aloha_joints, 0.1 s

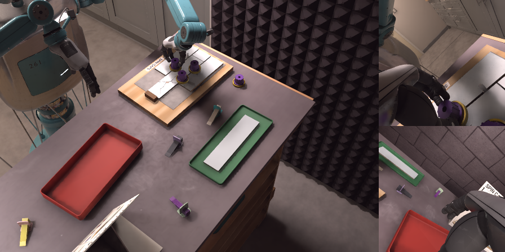R joints 128 17 -79 96 -99 99 -103, 509 -27 249, 0 0 -100, 100 0 0, 96, tips 15 -12 123, 21 106 124, 4 106 125. L joints 119 43 -114 70 126 -116 -147, 483 342 65, -1 0 -100, 99 10 -1, 32, tips 15 -23 124, 24 -70 125, 7 -70 126. Torso joints 224. Base. Camera 1371 -375 1130, -47 40 -79, 69 73 -3
[2.084, 0.743, -1.994, 1.224, 2.198, -2.018, -2.564, 0.33, 0.015, -0.023, 0.124, 0.024, -0.070, 0.125, 0.007, -0.070, 0.126, 2.240, 0.305, -1.379, 1.672, -1.729, 1.723, -1.803, 1.00, 0.015, -0.012, 0.123, 0.021, 0.106, 0.124, 0.004, 0.106, 0.125, 0.224, 0.000, 0.000, 0.000]

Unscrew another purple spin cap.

[2.084, 0.743, -1.995, 1.225, 2.196, -2.017, -2.561, 0.28, 0.015, -0.027, 0.124, 0.024, -0.067, 0.125, 0.007, -0.065, 0.125, 2.240, 0.305, -1.379, 1.672, -1.729, 1.723, -1.803, 1.00, 0.015, -0.012, 0.123, 0.021, 0.106, 0.124, 0.004, 0.106, 0.125, 0.224, 0.000, 0.000, 0.000]
